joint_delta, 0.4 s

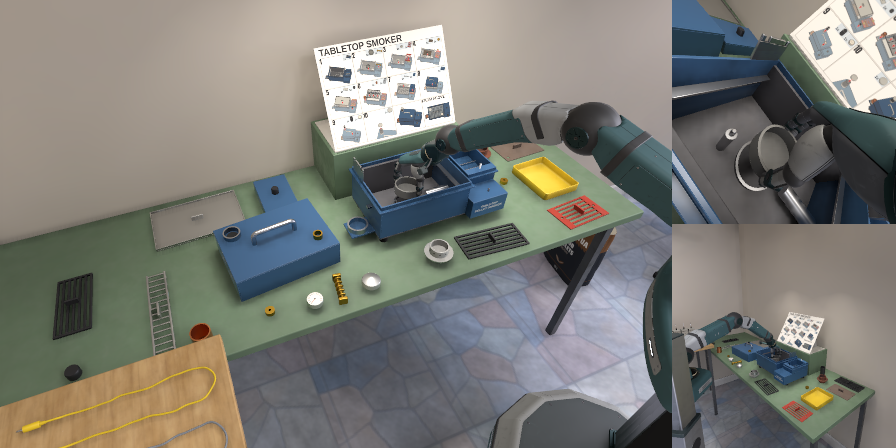R joints 27 66 60 18 0, 730 -329 113, -1 1 -100, 89 -46 -1, 72, tips 15 6 125, 21 94 127, 4 92 126. Torso joints 650. Base. Camera 464 703 960, 32 -65 -69, -91 -42 -3

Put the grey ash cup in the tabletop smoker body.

R505547474475495485t500531497i499487501m501483499 B500500500
